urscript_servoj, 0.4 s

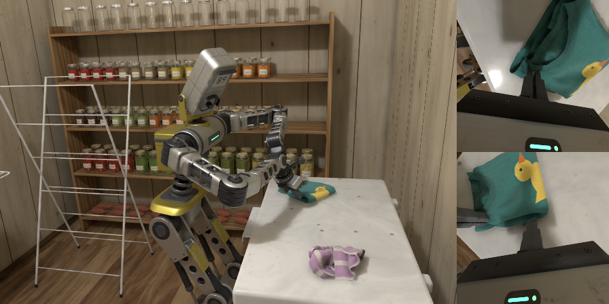R joints 75 28 -85 109 -118 60 -154, 445 40 888, 31 49 -82, 85 -53 0, 0. L joints 93 47 -102 130 -109 77 169, 376 136 880, 25 -5 -97, 96 -12 26, 3. Torso joints 367. Base. Camera 724 -1401 1535, -35 89 -30, 93 36 -4
servoj([1.3118, 0.4807, -1.4874, 1.8991, -2.0570, 1.0466, -2.6909]) # right
rq_move(255) # right
servoj([1.6275, 0.8141, -1.7863, 2.2611, -1.9088, 1.3403, 2.9438]) # left
rq_move(248) # left
set_torso([0.367])
set_base([0.000, 0.000, 0.0000])

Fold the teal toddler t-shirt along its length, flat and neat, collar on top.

servoj([1.6344, 0.8166, -1.7805, 2.2649, -1.8981, 1.3460, 2.9421]) # left
rq_move(245) # left
set_base([0.000, 0.000, -0.0003])
